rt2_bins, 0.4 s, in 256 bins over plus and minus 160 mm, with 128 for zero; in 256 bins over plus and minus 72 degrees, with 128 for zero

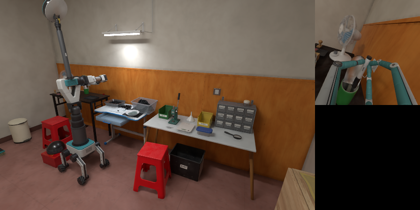R 747 -742 427, 94 -33 -8, -34 -94 -7, 9, tips 0 -15 199, 6 7 197, -2 8 197. Base. Camera -1718 1040 933, 48 -82 -32, -86 -50 1

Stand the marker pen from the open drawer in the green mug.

0 133 125 126 128 128 128 245 128 128 128 128 128 128 128 128 128 128 128 128
